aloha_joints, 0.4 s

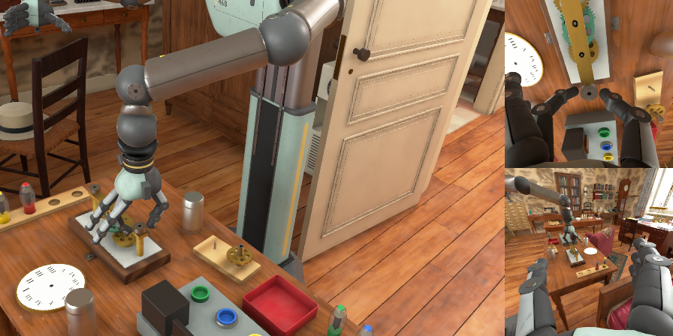R joints 5 59 12 91 -65 47 121, 536 -347 358, 41 91 -7, 91 -40 8, 126, tips 0 -75 145, 23 74 147, 0 74 147, -23 74 147. L joints 89 31 -110 67 -71 7 112, 630 268 118, 0 0 -100, -97 26 0, 31, tips 0 26 145, 23 -97 133, 0 -23 147, -23 -97 134. Torso joints 817. Base. Camera 1090 978 791, -64 -57 -52, -71 70 10
[1.559, 0.539, -1.923, 1.167, -1.231, 0.130, 1.960, 0.25, 0.000, 0.026, 0.145, 0.023, -0.097, 0.133, 0.000, -0.023, 0.147, -0.023, -0.097, 0.134, 0.083, 1.038, 0.213, 1.591, -1.136, 0.812, 2.120, 1.00, 0.000, -0.075, 0.145, 0.023, 0.074, 0.147, 0.000, 0.074, 0.147, -0.023, 0.074, 0.147, 0.817, 0.000, 0.000, 0.000]

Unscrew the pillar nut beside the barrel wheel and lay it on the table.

[1.640, 0.519, -2.089, 1.212, -1.125, 0.223, 1.138, 0.25, 0.000, 0.026, 0.145, 0.023, -0.103, 0.130, 0.000, -0.024, 0.147, -0.023, -0.103, 0.129, 0.085, 1.036, 0.217, 1.592, -1.141, 0.810, 2.122, 1.00, 0.000, -0.075, 0.145, 0.023, 0.074, 0.147, 0.000, 0.074, 0.147, -0.023, 0.074, 0.147, 0.815, 0.000, 0.000, 0.000]
